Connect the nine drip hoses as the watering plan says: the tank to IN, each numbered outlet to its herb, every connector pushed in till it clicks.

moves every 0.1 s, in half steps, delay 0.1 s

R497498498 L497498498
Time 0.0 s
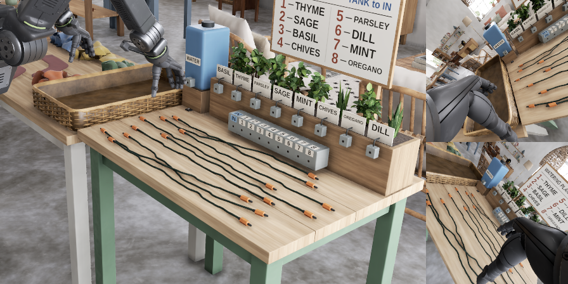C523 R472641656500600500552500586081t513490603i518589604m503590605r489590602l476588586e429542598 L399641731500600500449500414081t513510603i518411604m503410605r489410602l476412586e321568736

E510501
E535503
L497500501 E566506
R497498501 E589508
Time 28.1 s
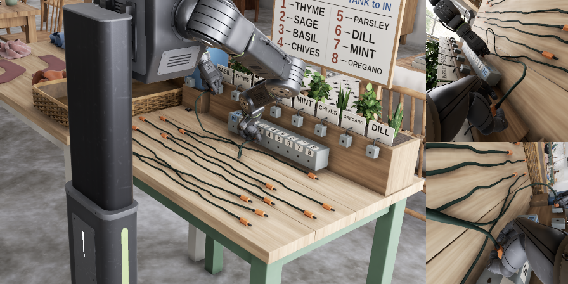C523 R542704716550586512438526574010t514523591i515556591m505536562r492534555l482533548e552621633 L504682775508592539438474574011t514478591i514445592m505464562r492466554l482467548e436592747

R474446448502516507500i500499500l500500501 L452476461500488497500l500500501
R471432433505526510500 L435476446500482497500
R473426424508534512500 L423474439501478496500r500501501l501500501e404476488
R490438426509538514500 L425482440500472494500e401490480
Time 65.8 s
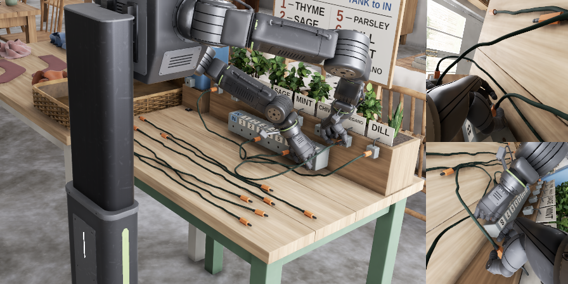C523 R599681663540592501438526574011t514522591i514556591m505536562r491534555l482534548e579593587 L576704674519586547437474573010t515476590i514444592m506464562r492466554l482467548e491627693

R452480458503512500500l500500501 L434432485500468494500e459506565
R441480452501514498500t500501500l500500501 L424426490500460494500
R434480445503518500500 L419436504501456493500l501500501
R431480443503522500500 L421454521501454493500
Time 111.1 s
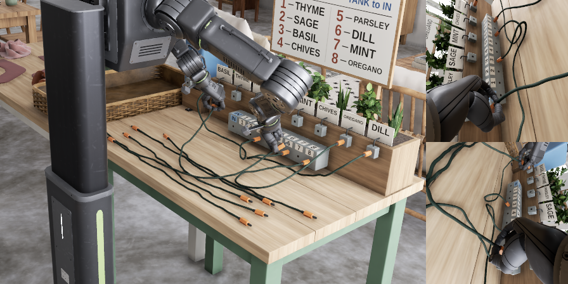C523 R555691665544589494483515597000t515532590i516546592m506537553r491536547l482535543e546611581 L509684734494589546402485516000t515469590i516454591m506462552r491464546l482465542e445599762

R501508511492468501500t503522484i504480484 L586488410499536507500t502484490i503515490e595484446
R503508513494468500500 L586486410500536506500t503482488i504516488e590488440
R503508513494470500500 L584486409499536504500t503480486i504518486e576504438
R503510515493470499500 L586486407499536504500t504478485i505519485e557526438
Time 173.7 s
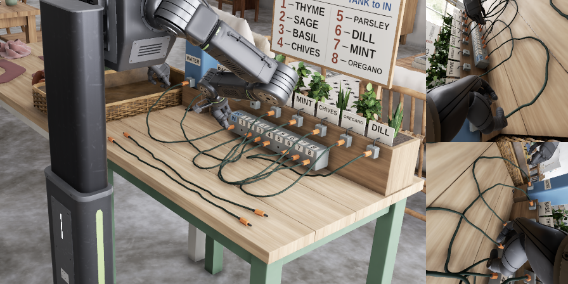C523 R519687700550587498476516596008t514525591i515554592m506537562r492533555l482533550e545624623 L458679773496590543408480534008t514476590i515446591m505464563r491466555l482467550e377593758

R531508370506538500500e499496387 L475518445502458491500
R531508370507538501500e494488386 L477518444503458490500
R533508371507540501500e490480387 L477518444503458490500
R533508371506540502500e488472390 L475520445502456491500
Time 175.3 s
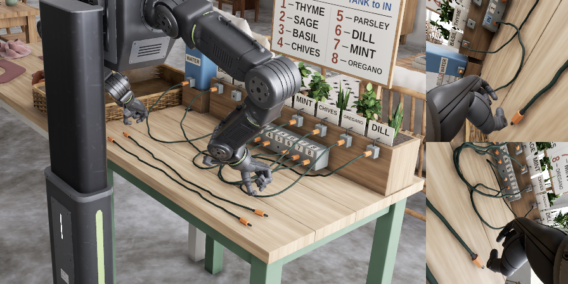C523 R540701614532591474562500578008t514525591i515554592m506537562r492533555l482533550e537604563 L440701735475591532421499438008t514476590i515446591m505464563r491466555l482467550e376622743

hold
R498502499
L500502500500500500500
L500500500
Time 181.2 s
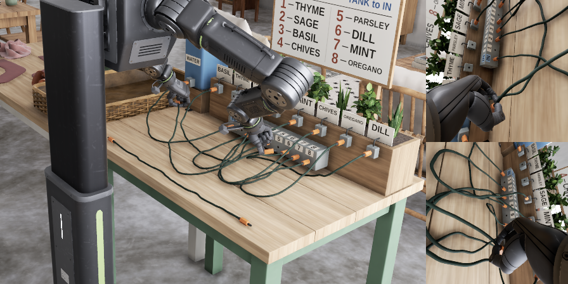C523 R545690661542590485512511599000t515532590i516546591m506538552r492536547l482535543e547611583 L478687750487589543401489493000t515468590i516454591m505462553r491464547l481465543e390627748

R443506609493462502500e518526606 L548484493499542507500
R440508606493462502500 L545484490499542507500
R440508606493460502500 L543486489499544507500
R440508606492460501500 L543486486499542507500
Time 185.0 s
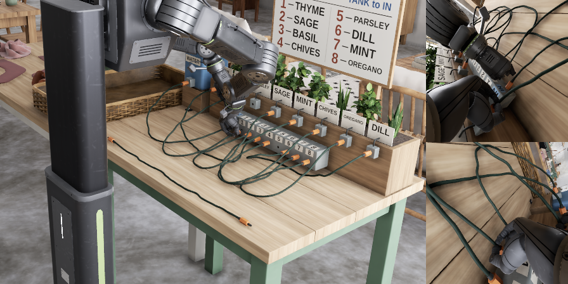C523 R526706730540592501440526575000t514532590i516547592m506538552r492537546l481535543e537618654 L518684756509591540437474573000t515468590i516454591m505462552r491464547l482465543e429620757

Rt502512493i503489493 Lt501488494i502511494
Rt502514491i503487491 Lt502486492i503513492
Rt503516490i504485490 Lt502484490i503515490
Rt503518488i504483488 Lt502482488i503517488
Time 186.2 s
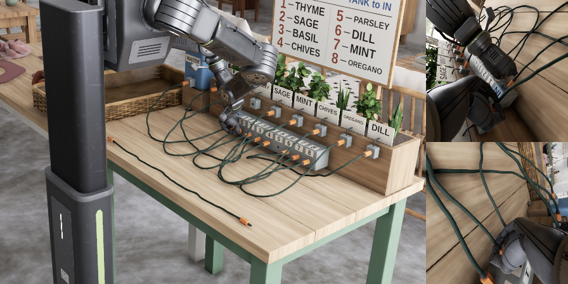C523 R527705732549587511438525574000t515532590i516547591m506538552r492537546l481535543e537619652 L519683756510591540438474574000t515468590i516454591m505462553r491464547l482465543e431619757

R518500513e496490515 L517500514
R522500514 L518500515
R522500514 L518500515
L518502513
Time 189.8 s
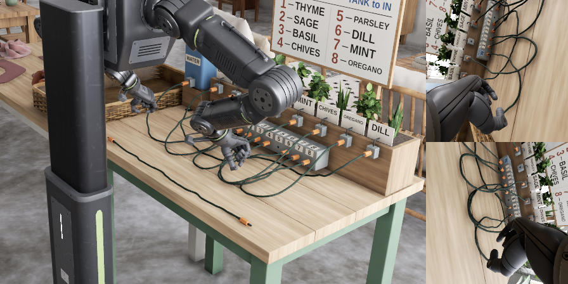C523 R527690630538589476546505589008t514525590i514555592m506537562r492534556l482532550e539611570 L447688729481590539405493469009t514475591i514445592m505463562r491466556l482467551e374619744

R512520374506544500500 L424536478502458491500e460512451
R512538387507542501500 L429552479502460494500e456522431
R509556403507538501500 L433564480502462494500e456528416
R505560431504530501500 L448564485501470496500e465526421
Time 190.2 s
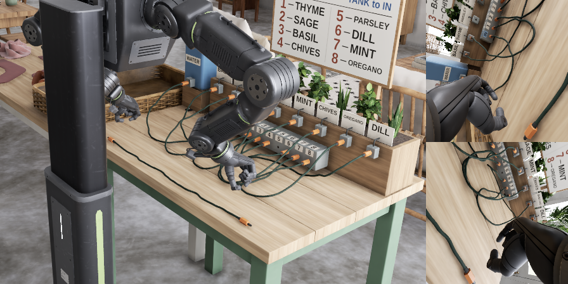C523 R529695608530591471568501573008t514525590i514555592m506537562r492534556l482532550e536603561 L433695724476591534416498446009t514476591i514445592m505463562r491466556l482467551e367621736

R503552456503522500500 L462554489503478497500e474522434
R501532480 L481532495e488514458
R501514493
hold
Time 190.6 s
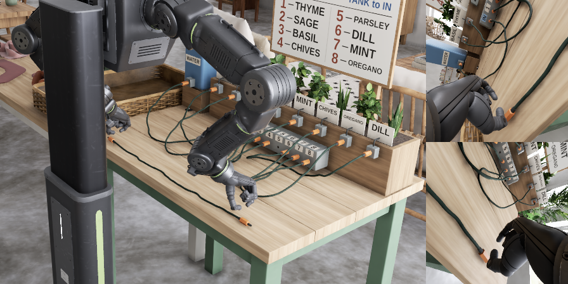C523 R529704600527591469576499564008t514525590i514555592m506537562r492534556l482532550e534607562 L427704722474591532424501435009t514476591i514445592m505463562r491466556l482467551e362625723

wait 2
L500500500
hold
L499502502
hold
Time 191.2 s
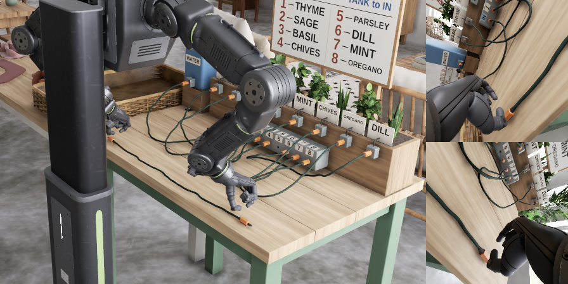C523 R529704600526591469576500564008t514525590i514555592m506537562r492534556l482532550e534607562 L427704723474591532424501435009t514476591i514445592m505463562r491466556l482467551e362625723

L500500503
L500500503
hold
hold
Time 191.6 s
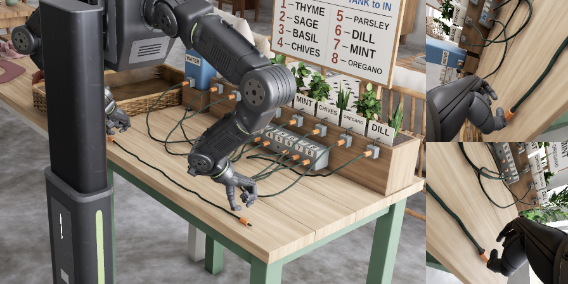C523 R529704600526591469576500564008t514525590i514555592m506537562r492534556l482532550e534607562 L427704723474591532424501435009t514476591i514445592m505463562r491466556l482467551e362625723

hold
R494508498t500501500i500498499 L494508495497504500500t500499499i500502499
R491516495499502502500t501505498i501494497m500500499r500500498l501501499 L491516489497508500500t501495498i501505498m500500499r500500499l501500498e492500488
R488520495t500501499i500498499m500500501r500500499l501500500 L489520488499508502500t500499499i500502499m500500501r501500500l500500499e490500481
R491520495t501505498i501496498m500500499r500500498l500500499 L491518489500508500500t501495498i501505498m500500499r500500498l500499499e491502479
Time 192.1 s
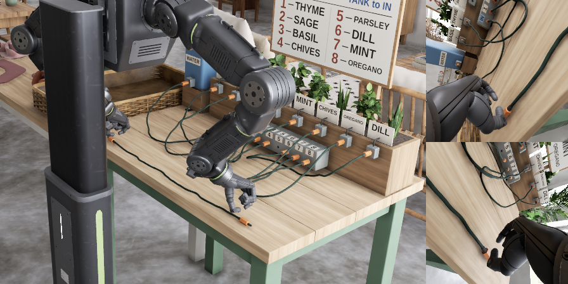C523 R529706600526591469577500564004t515527590i515551590m506536561r492534555l482533550e534608562 L426706722475591531422500438005t515473589i515448590m506463562r492466555l482467550e361625723

R493520496t500498501i500501501m500500501r500500501l500500501 L494518492500506500500t500501501i500500501m500500501r500500501l500500501
R494522498t500502500i500497500m500500499r500500499l500500499 L494520495t500497499i500503499m500500499r500500499l500500499
R497520500t499498502i499502502m500500501r500500501l500500501 L497520497500502500500t499502502i499497502m500500501r500500501l500500501
R499520502t500499501 L498518499t500502501
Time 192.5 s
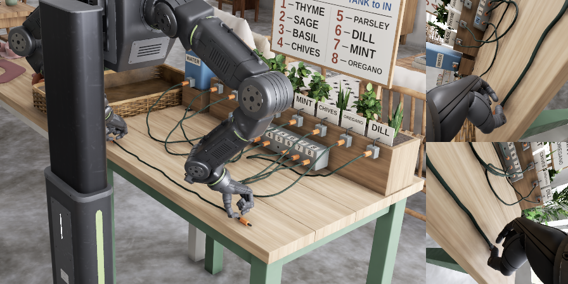C523 R527710599526591468577500564003t515528590i515550591m506536561r492534555l482533550e533611563 L425710721475591533420500440002t515471589i515450590m506463562r492466555l482467549e360626720

R500516500 L500514500
R500512500t500499500e502510510 L500510500
L500506500
hold
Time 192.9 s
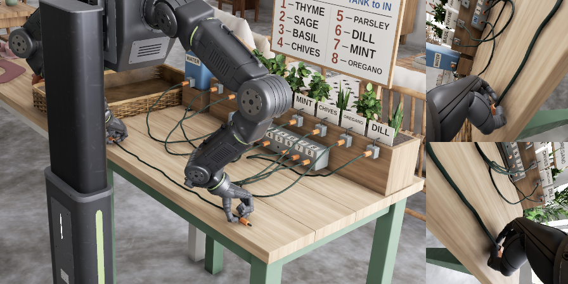C523 R527712599526591468577500564005t514527590i515552591m506536562r492534555l482533551e533614565 L425712720476591533420500441005t515473590i515447592m506463562r492466556l482467550e361627718

hold
Rt500503500i500498500 Lt500497500i500503500
Rt500505500i500496500 Lt500494500i501505500
Lt500495500
Rt500503500i500496501 Li501504500
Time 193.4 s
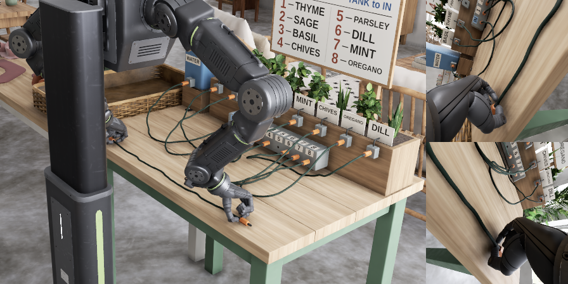C523 R527712599526591468577500564002t514529590i515550591m506536562r492534555l482533551e533614565 L425712720476591533420500441002t515471590i515449591m506463562r492466556l482467550e361627718

Rt500498500i500500501 Lt500502500i500500501
Rt501506496i501493496m500500499r500500499l500500499 Lt501494496i501508496m500500499r500500499l501500499
Rt502516490i503485490m500500497r500500497l501500498 Lt502485490i503515490m500500497r500500497l501500498
Rt504521486i505481486 Lt503479486i504519486
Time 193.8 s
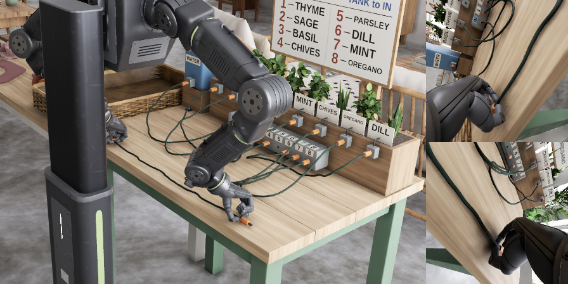C523 R527712600526591468577500564000t514530590i515548591m506536562r492534555l482533550e533614565 L425712720476591533420500441000t515469590i516452591m506463562r492466555l482467550e361627718

Rt502516490i503485490m500500497l501500498 Lt502483490i503515490m500500497l501500498
R498494499i503485491m500500497r500500498l501500498 L499494502t501488494i502511494m500500497r500500498l501500498
R499486502t502511494i502489494r500500498 L500488500t501492496i501509496r500500498
R497476503t501509496i501491496m500500497r500500498l500500498 L501476498t501491496m500500497r500500498l500500498
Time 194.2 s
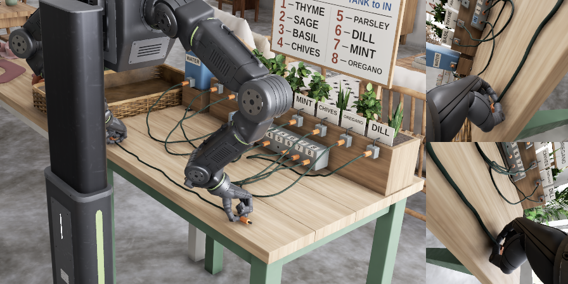C523 R527712599526591468577501564000t515533589i516547590m506536558r492534552l483533548e533614565 L425712720476591532420500440000t515468589i516453590m506463558r492466552l483467547e361627718

R495466506r500500498l500500498 L504466493r500500498l500500498
R490454512m500500497r499500498l500500498 L509456486e487488494
R486450517i502490495r499500498l500500498 L511450483t501490495i502510495m500500498r500500498l500500498e484490481
R488462514t502511494i502489494m500501498r500501498e495486488 L510464488t502488493i503512493e487494481
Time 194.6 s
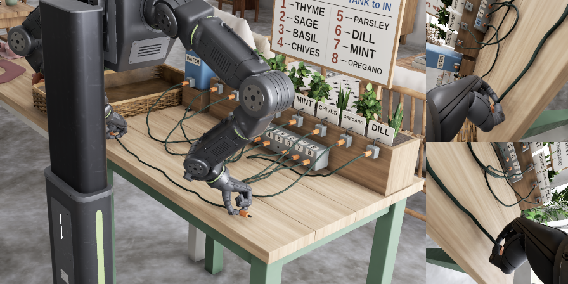C523 R526707600525591468577501564000t514532590i516547591m506537555r492534550l483533545e534610563 L426707719475591532420500441000t515468590i516453591m506463555r492466550l483467545e360625719

Rt502513492i503487492l500501499 L505482494t502485491i503514491m500499498r500499498l500499499
Rt502513493i502488493m500501499r500501499l500501499 Lt502486492i503513492l500499499
Rt501510495i501490495 Lt501490495i502510495m500499499
Rr499501499l500501499 Lr499499499l500499499
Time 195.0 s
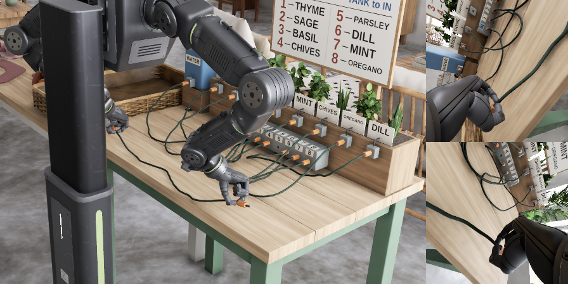C523 R525702602526591468577501564000t514532590i516546591m506538553r492535548l482534544e533608562 L427702718475591532420500440000t515468590i516454591m506462553r492466548l482466544e358625717

hold
R500500500i500490494r500501499 Lt501489494i502510494
hold
hold
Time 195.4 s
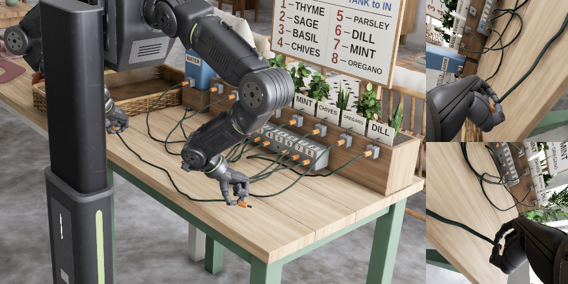C523 R525702602526591468577501564000t514532590i518546592m506538553r491535547l482535543e533608562 L427702718475591533420500440000t515468590i516454592m506462553r491465547l482465543e358625717

R502500501
hold
R500500500
hold
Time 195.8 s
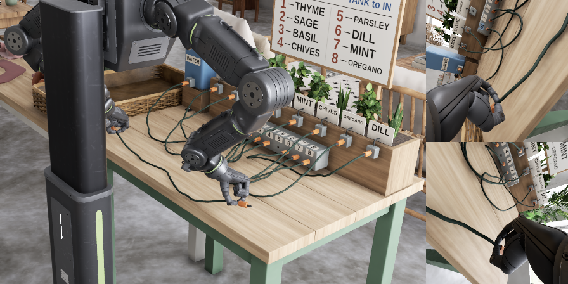C523 R525702602526591468577501564000t513532590i516546591m506538553r492536547l482535543e533608562 L427702718475591533420500440000t515468590i516454592m506462553r491465547l482465543e358625717

hold
R513492519498494499500 L518494510500506500500e503504497
R528482542497488500500 L540488521499512502500e508510496
R545470564497480500500 L566480537500518503500e519520508
R556462579496474502500 L582476545499522504500e533526526
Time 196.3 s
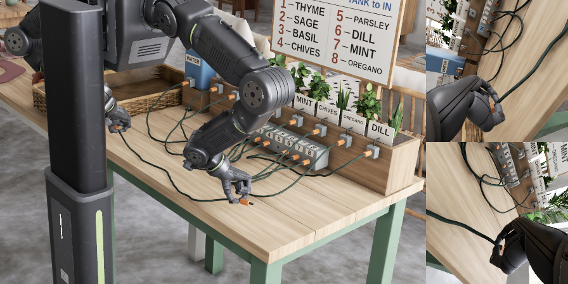C523 R527701605527591468575501566000t513532590i516546591m506538553r492536547l482535543e534608562 L430701719476591533418499443000t515468590i516454592m506462553r491465547l482465543e359625716

R563458590496470502500 L592472552499524504500e543528539
R565456594494468500500t503513493i502488493l500501500 L597470553499524504500e551528545
R564458595494466500500t504515491i503486491 L597470553500526503500t502487492i502512492r500499500
R561460596494464500500t504517489i503484489 L597470553500526503500t502485491i502514491
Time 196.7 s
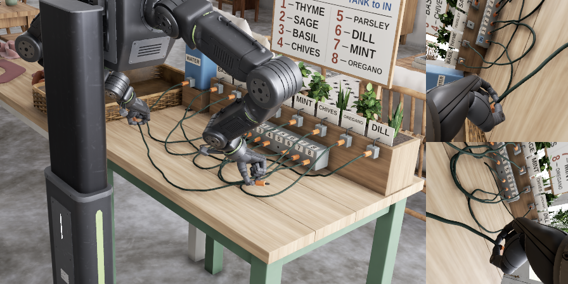C523 R538694620531590471562504578000t513532590i516546592m506538553r492536547l482535543e538604564 L446697728478591536411496455000t515468590i516454592m506462553r491465547l482465543e366630722

R551462598496462502500t504519487i504483487 L598470551499528504500t503483489i503516489
R541466597493460502500t505521486i505481485 L600470545499530504500t503481487i504518487
R526474593493458502500t505522485i505480484 L600470537499534504500t504479485i505519485
R515482588493458502500 L597472527500538506500t504478484i505520484
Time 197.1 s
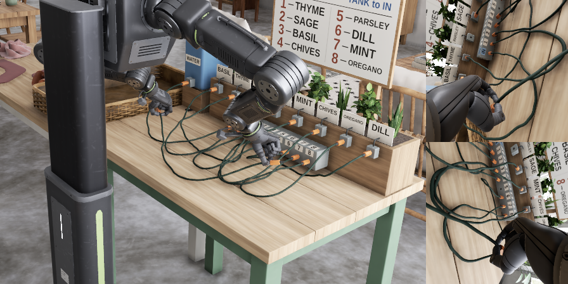C523 R548687638537589475542508590000t513532590i516546591m506538553r492536547l482535543e542603569 L464691737482590540404493471000t515468590i516454591m506462553r491464547l482465543e378635730

R500488581494458500500 L591474514500540506500
R491494576494458500500 L585478501500540506500
R481498573493456502500e524512549 L576480491498540506500
R478502570493458502500 L569482483498540506500
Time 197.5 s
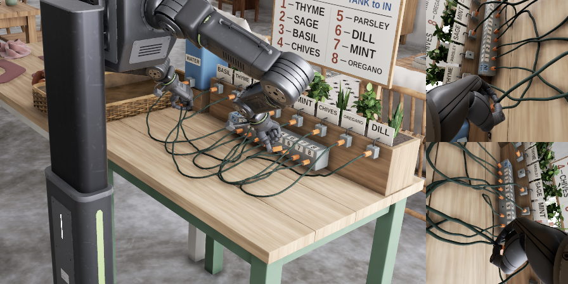C523 R550685654542589481517513598000t513533590i516546591m506538553r492536547l482535543e546606576 L482687741488589544401489495000t515468590i516454591m506462553r491464547l482465543e391638737

R476504569493458502500 L563484478499540507500
R476504569493458502500 L560486475500540506500
R476502569493458502500 L562486473500538506500
R475502567493458502500 L562486473498538506500
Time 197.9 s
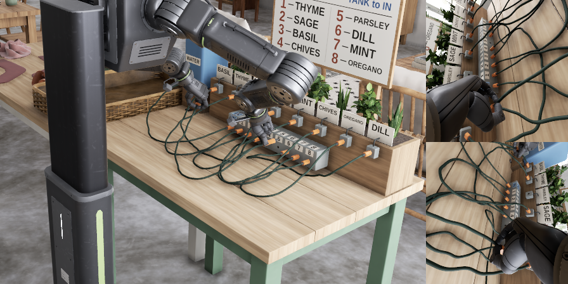C523 R547686667545588488490518598000t513533590i516546591m506538553r492536547l482535543e550608586 L495684738495589546403484520000t515468590i516454591m506462553r491464547l482465543e403639741

R475502570495458503500 L562486473499540507500
R476504569493458502500 L562486473499540507500
R478504570493458502500e520488579 L562486473499540507500
R483508570493458502500 L562486473498540506500
